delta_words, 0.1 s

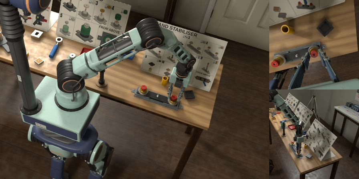R 356 1351 1070, 0 100 0, 94 0 -33, 38. Base. Camera 1425, 8 77 63, 99 -11 0

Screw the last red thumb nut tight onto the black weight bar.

R ccw 30 B500500500
